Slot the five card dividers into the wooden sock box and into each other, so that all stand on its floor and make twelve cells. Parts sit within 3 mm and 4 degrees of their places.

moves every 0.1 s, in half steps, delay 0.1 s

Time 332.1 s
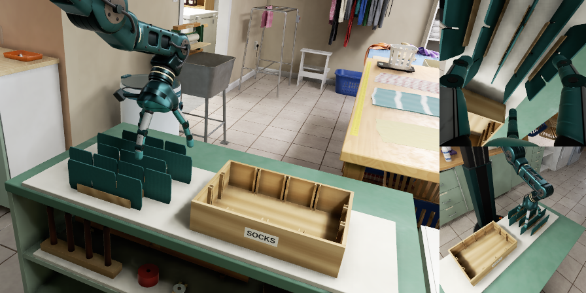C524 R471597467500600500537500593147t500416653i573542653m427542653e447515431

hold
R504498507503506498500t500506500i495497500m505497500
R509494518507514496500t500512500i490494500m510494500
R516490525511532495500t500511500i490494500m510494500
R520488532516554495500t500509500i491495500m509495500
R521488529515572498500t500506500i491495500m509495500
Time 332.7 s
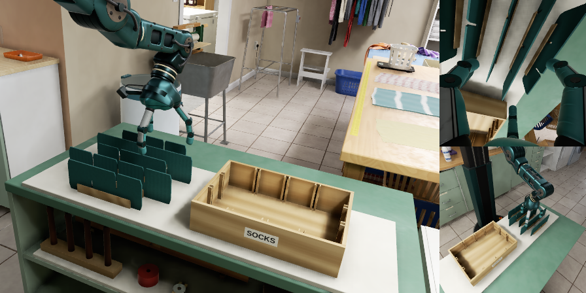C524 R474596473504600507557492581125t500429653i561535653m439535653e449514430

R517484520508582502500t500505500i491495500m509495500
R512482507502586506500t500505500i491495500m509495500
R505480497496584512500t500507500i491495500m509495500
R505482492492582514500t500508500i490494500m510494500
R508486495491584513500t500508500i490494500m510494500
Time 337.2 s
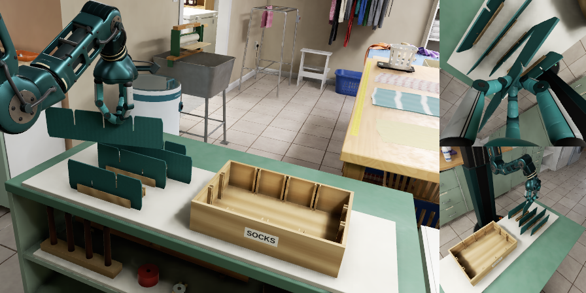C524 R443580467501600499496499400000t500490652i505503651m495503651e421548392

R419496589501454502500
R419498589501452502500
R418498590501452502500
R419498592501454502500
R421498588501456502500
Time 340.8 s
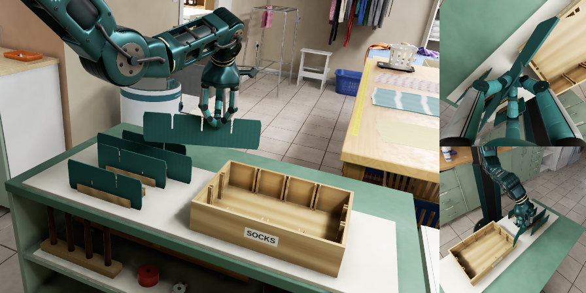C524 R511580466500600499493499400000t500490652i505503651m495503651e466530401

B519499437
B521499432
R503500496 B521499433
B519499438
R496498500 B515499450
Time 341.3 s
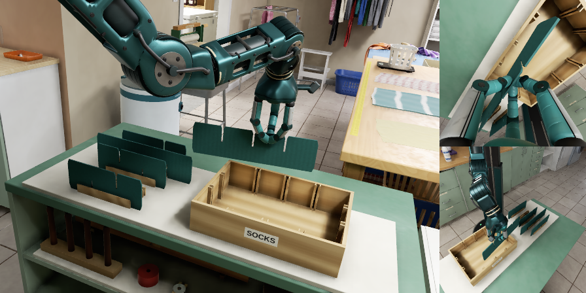C524 R545580442500600499471499404000t500490652i505503651m495503651e486530389

B510499465
B505500483
R496498502
R494498504
hold
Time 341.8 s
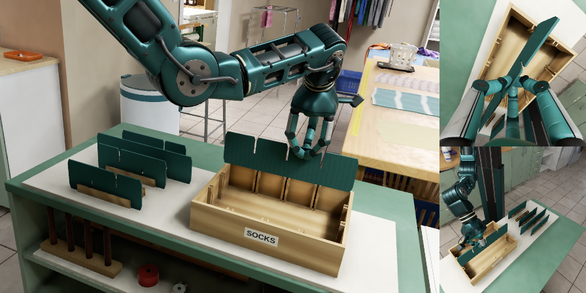C524 R555580431500600500463499407000t500490652i505503651m495503651e490530385

hold
hold
R504526492502502502500
R504550486504502502500
R502552488
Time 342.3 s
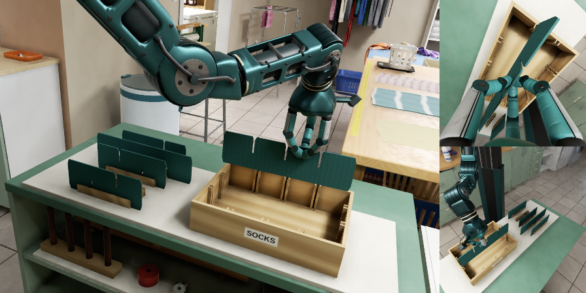C524 R555583431499600500462500407000t500490652i505503651m495503651e490531384

R500538496
R500538500500500500500
R500546500
R500550502
R500552500
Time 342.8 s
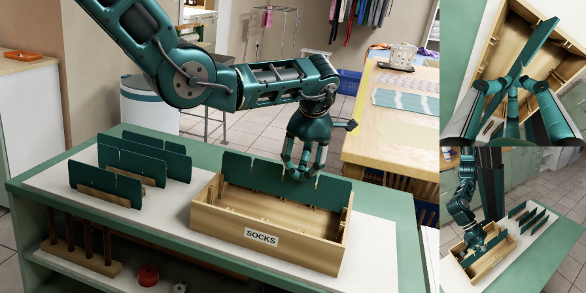C524 R555595430498600501462500408000t500490652i505503651m495503651e491530384

R500546500
R500536500
R500524500
R500514500
R500506500
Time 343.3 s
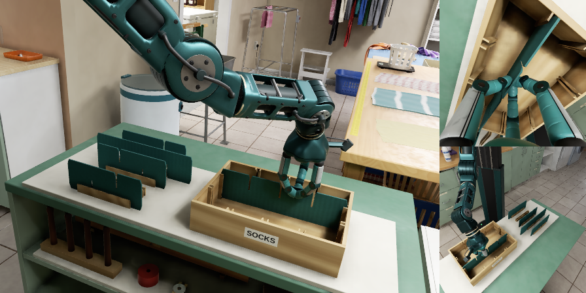C524 R555605430499600501462500408000t500490652i505503651m495503651e493528385

hold
hold
R500500500t500516491i482490487m518490487
R500498500t500499500i499500500m501500500
Ri501500500m499500500
Rt500499500i501501500m499501500
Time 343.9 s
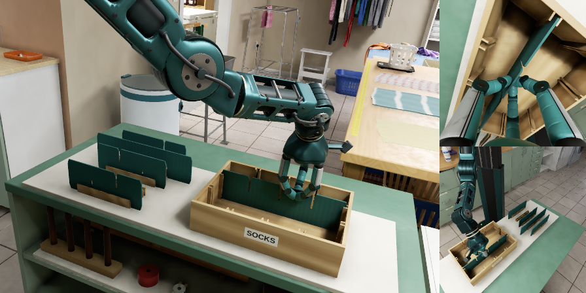C524 R555605430499600501462501408001t500488653i506504651m494504652e493528385

Rt500499499i501501499m499501499
Rt500498499i502501499m499501499
Rt500496499i506503500m494503500
Rt500496500i507504501m493504501
R500496500t500499501
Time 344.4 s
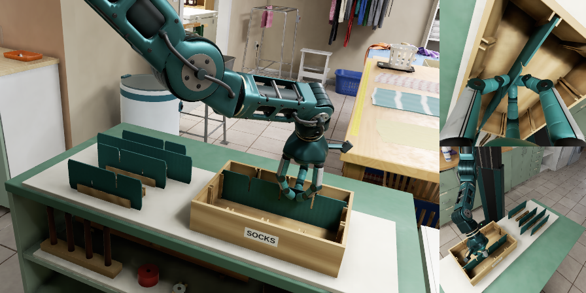C524 R555605430499600501462501408013t500483652i512507651m488507652e493528385

R500480500i502501501
R500460500500498500500t500501500m499500500
R498456504500484500500i500500501
R494464508500466500500
R488476514500444500500
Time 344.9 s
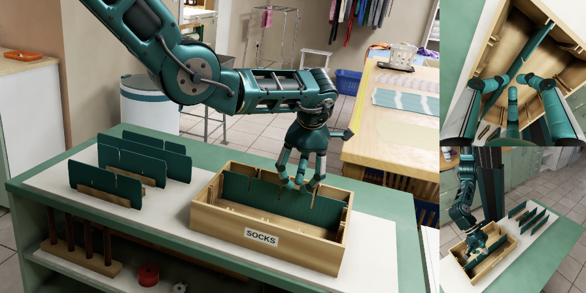C524 R555597431499600501473501404016t500484652i514508653m485508652e492529384

R481488519500426502500
R469494517500414502500
R458494511500408502500
R446496508500406500500
R438496506500404500500
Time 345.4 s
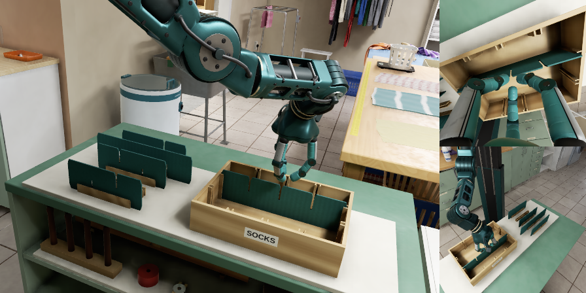C524 R546595435499600500547500412016t500484652i514508653m485508652e498521389

R434496504498404500500
R438496504498404502500
R444500510500406498500
R453502518502406494500
R465506531504408486500
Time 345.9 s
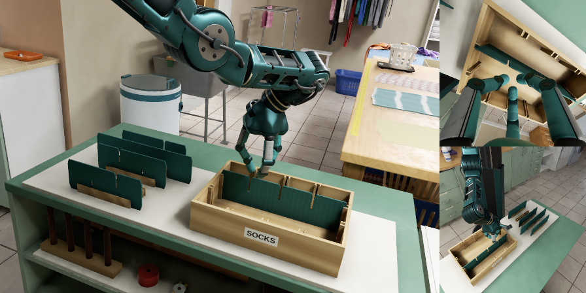C524 R531595437502600500598498479016t500484652i514508653m485508652e494520397

R477506545505410480500
R482506551505410478500
R478506551503408480500
R472504547501408484500
R463502545498408488500
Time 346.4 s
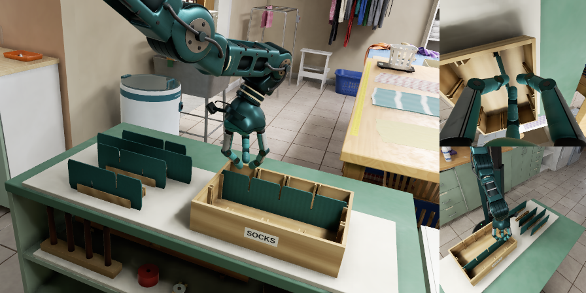C524 R525596450515598512580481558016t500484652i514508653m485508652e486519407

R455500540492408492500
R449498538488408494500
R441496534484408497500
R433494528482410501500
R427494524480412503500
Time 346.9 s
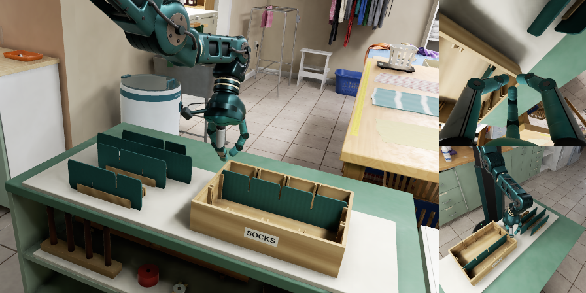C524 R511596459508599511509488599016t500484652i514508653m485508652e474520416

R425492523480414503500
R421496521484412503500
R418500515488410502500
R414502501494410500500
R412502489498408500500
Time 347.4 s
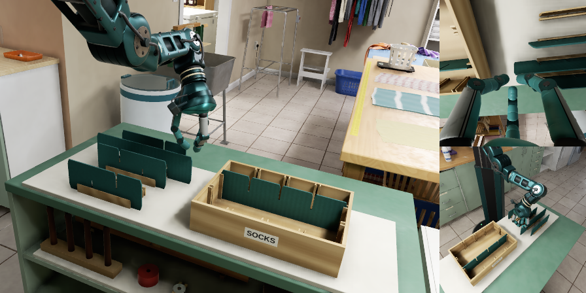C524 R490595463502600501435500576016t500484652i514508653m485508652e457530413

R413504477498408500500
R417504471500406500500
R421506465500406500500
R425506462500406500500
R427506460500406502500
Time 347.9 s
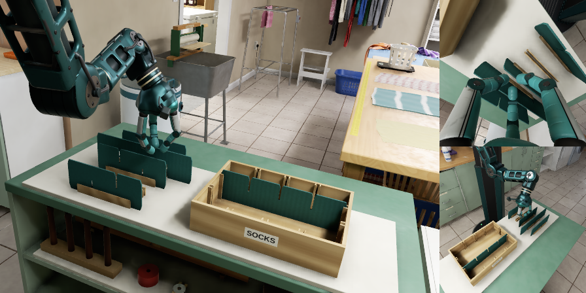C524 R468596456501600502400501501016t500484652i514508653m485508652e443546390

R431508456500406502500
R436508452500406500500
R438508450500406500500
R442508454500412502500
R451510458500418502500
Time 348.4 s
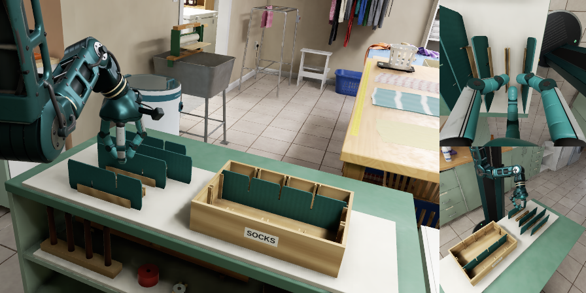C524 R451598444500600501433501426016t500484652i514508653m485508652e439552365

R463508467500438502500
R477506479500460502500
R490504488500480502500
R496502496
hold
